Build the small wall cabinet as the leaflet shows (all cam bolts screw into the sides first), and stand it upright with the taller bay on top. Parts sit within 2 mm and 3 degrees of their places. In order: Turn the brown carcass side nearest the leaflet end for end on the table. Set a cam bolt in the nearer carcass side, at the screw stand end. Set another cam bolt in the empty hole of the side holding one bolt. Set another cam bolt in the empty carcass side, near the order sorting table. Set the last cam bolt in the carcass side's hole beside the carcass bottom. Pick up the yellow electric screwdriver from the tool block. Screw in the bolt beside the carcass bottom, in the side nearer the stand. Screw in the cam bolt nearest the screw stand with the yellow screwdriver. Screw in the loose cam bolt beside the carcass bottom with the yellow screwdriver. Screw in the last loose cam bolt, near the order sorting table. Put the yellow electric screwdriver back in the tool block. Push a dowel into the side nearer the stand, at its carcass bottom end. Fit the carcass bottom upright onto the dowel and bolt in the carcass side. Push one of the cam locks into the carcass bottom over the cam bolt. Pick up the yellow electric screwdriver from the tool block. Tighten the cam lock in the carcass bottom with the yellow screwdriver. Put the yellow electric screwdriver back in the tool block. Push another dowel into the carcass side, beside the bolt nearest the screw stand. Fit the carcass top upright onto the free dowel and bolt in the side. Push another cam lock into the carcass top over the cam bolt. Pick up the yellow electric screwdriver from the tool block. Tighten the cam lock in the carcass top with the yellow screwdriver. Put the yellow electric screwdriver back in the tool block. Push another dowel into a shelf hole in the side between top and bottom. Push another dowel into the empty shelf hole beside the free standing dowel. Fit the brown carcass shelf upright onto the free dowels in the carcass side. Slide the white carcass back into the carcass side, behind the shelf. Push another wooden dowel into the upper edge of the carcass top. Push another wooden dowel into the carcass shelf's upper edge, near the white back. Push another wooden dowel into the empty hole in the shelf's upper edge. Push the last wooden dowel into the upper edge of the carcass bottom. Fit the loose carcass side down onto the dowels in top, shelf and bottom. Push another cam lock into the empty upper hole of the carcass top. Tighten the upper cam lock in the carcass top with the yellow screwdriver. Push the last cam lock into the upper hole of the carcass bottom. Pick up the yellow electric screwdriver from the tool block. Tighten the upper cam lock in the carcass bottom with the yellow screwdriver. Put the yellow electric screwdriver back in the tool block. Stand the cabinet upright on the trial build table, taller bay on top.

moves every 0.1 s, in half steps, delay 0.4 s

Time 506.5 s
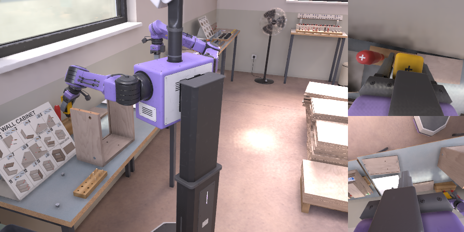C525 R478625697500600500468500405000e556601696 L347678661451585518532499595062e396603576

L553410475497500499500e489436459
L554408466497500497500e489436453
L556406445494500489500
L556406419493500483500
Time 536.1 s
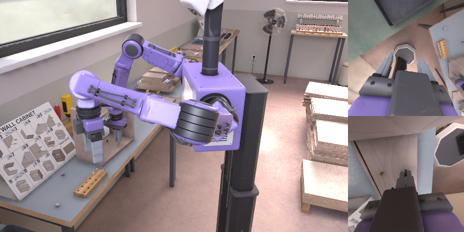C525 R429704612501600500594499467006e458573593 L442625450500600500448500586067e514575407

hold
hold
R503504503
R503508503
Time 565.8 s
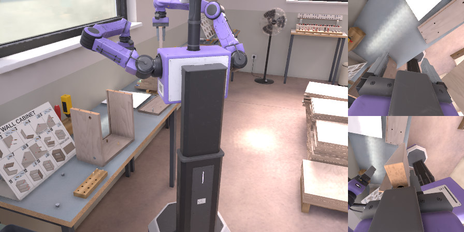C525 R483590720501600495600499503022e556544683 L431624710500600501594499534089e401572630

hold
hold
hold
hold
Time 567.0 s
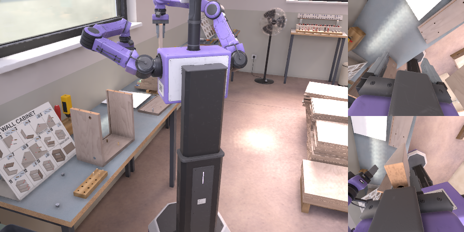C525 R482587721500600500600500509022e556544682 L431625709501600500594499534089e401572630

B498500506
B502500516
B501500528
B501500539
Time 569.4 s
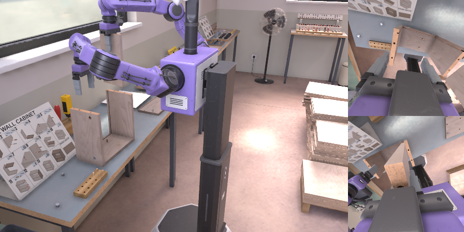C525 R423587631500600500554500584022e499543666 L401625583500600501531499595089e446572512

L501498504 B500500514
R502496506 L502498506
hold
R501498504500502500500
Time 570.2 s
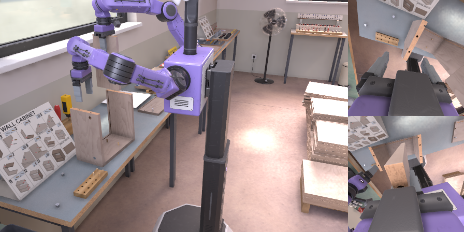C525 R421587619500600500544500590022e492543662 L404625569500600501520499598089e456572503

R501564497
R501600497500498500500
R501614497
R501622497
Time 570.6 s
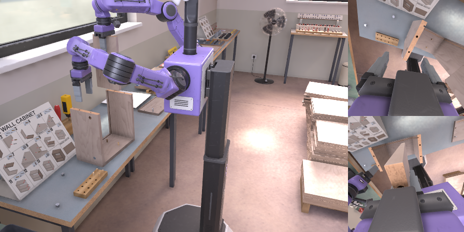C525 R421587619500600500544500590022e492543662 L404625569500600501520499598089e456572503

R501624497e478516503
R503624495501498497500e472520498
R503624495e467526496
R503624495500498500500
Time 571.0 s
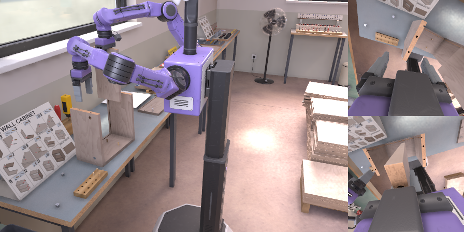C525 R421607618499600500544500590022e492544663 L404625569500600501520499598089e456572503

R501626496500498500500
R503624495e456542499
R503618495e450548501
R503600495e454546508
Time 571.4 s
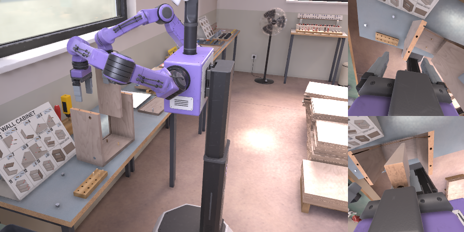C525 R421629617499600500543500590022e487548662 L404625569500600501520499598089e456572503

R501578497e463540508
R502546499e475528508
R504520499500498500500
hold
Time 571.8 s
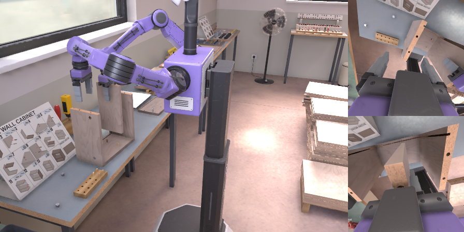C525 R421648616499600500542500591022e481553662 L404625569500600501520499598089e456572503

hold
hold
R500508500
R498518501
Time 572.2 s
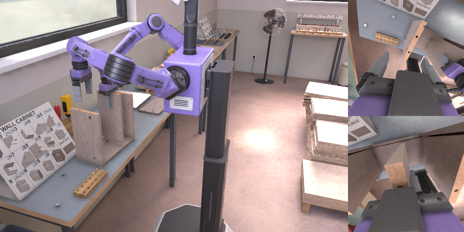C525 R421657616500600500542500591022e476558663 L404625569500600501520499598089e456572503

R500522500
R500516500498502501500
R500510500
R501508502
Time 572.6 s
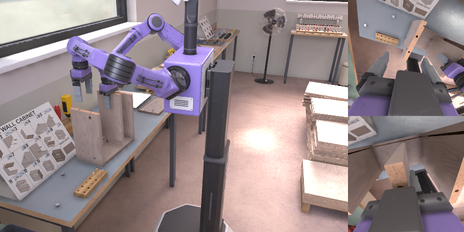C525 R421657616500600500542500591022e476559663 L404625569500600501520499598089e456572503

hold
hold
hold
R502502499
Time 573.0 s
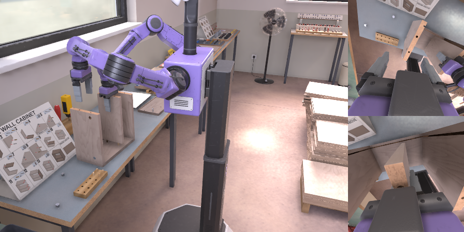C525 R420661616499600500542501591022e475560662 L404625569500600501520499598089e456572503

R502506499e490510507
R502510499500500500500e488514510
R502512499e487516512
R502516499e489514506
R502518499
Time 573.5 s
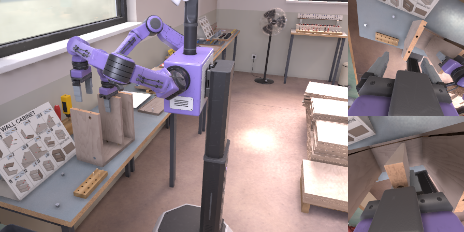C525 R420662616500600500542500591023e474561662 L404625569500600501520499598089e456572503

R503518501
R503520501
R502520499
hold
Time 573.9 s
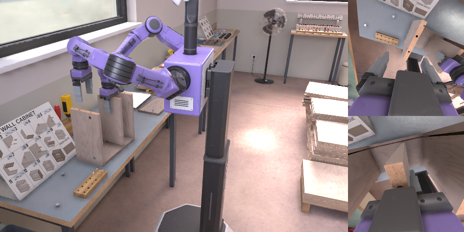C525 R421663616499600500542500591022e473563664 L404625569500600501520499598089e456572503

hold
hold
R503520501
R503524501
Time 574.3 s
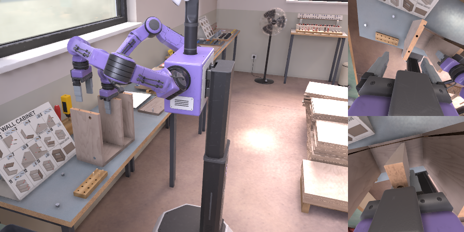C525 R421664616499600500542500591022e472563664 L404624569500600501520499598089e456572503

R503528501
R502530499502500499500e488518502
Re488518502
R503526501
hold
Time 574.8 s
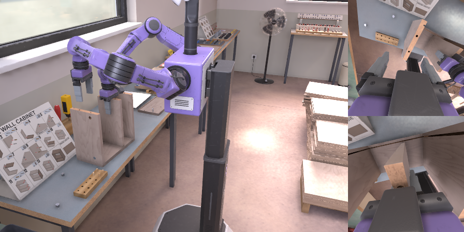C525 R421665616499600500542500591022e472564664 L404624569500600501520499598089e456572503

hold
R503528501
R503532501
R503536501
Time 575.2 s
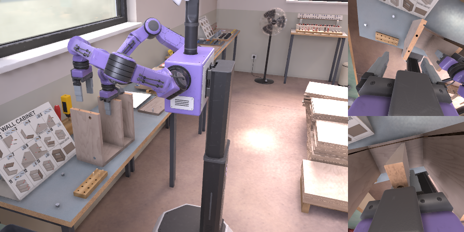C525 R420665616499600500542500591022e471565665 L404624569499600501520499598089e456572503

R504538501
hold
hold
R502518499
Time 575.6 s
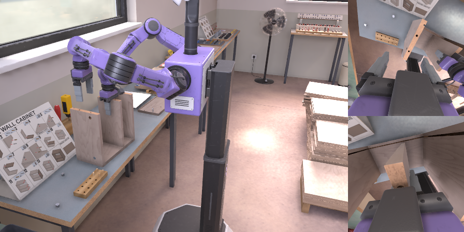C525 R420665616499600500542500591022e471565665 L405624569499600501520499598089e456572503

R502504499500500500520
R502500499
hold
hold
hold
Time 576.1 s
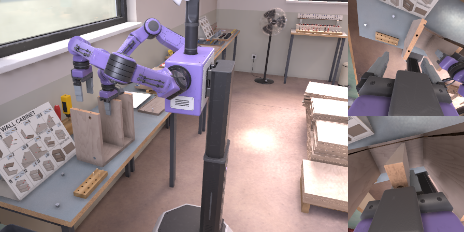C525 R420666616499600500542500591022e471565665 L405624569499600501520499598089e456572503

hold
hold
hold
hold
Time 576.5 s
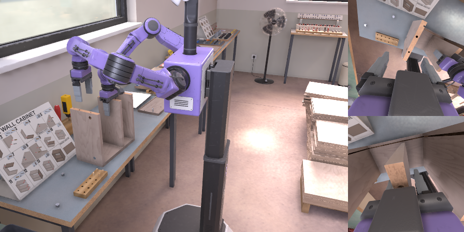C525 R421665616499600500542500591042e471564665 L404624569500600501520499598089e456572503

R500500500
R498500501
hold
hold
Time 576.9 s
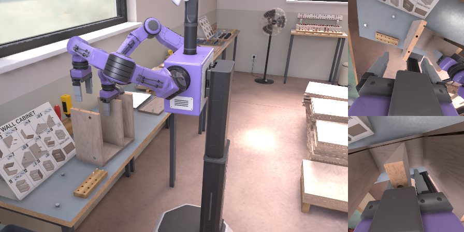C525 R421665616499600500542500591042e472564664 L404624569500600501520499598089e456572503

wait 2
R502466499
R502430499
R500396500
R502386499e531458518
R502380499e531462518
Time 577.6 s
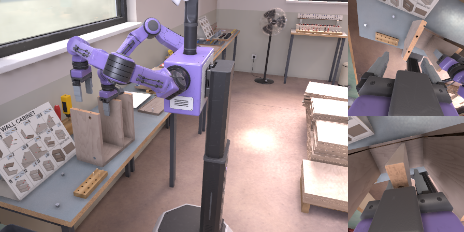C525 R420665616499600500542500591042e471564664 L404624569500600501520499598089e456572503

R500382500e530466514
R500398500e526472509
R500418500
R500450500
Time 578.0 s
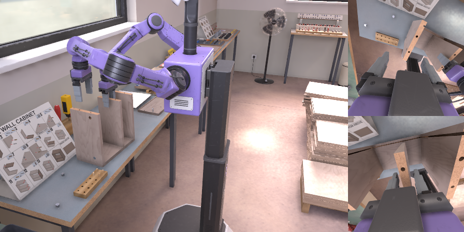C525 R420648616499600500542500591042e477556668 L404624569500600501520499598089e456572503

hold
hold
hold
hold
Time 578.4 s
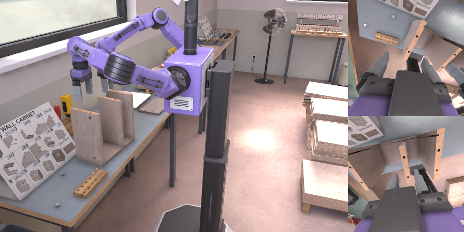C525 R420632616499600500542500591042e481552669 L404624569500600501520499598089e456572503

hold
B500500502
B500500506
B500500513
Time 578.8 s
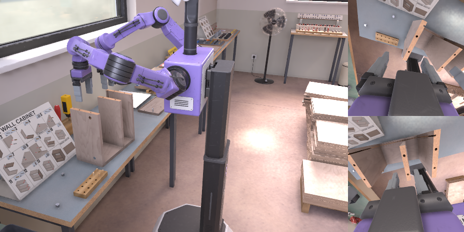C525 R420629616499600500542500591042e482551669 L404624569500600501520499598089e456572503

B500500521
R501500497 L501500497 B500500529
B500500536
B500500542
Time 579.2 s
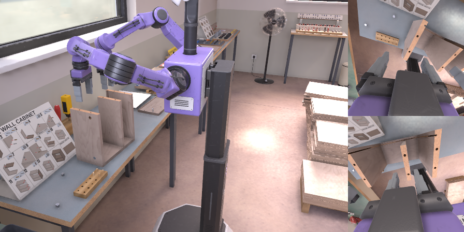C525 R420629615499600500541500591042e481552669 L404624568500600501519499598089e457572503

L501500497 B500500548
B500500553
B500500559
R501500497 B500500565
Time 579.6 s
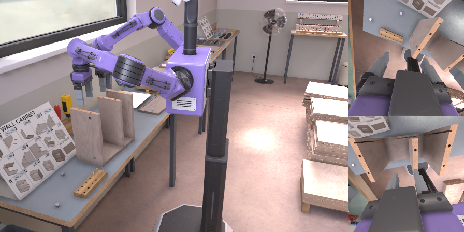C525 R420629605499600500533500594042e477552664 L408625557500600501510499599089e465572497

B500500570
R501498497502498499500 B500500574
B500500577
L502500499 B500500581
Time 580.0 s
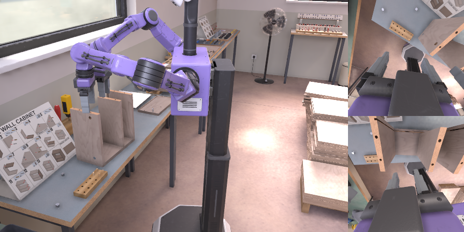C525 R422629587499600500517500598042e469552655 L418625538500600501495499600089e482572488

B500500584
B500500586
R502500499 B500500588
B500500589
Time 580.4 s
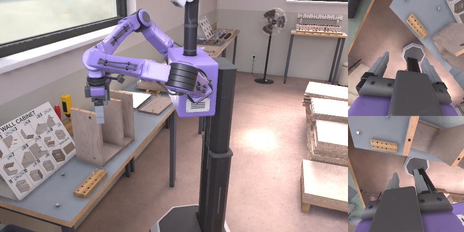C525 R430629560499600501492499600042e458552636 L438625511499600501471499596089e516572479

B500500590
B500500589
B500500588
B500500587
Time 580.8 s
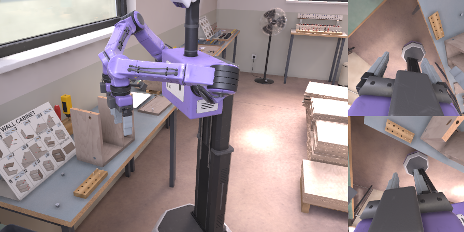C525 R443629539499600501470499596042e454552621 L461625493499600500450499587089e540572478

B500500585
B500500583
B500500579
B500500576
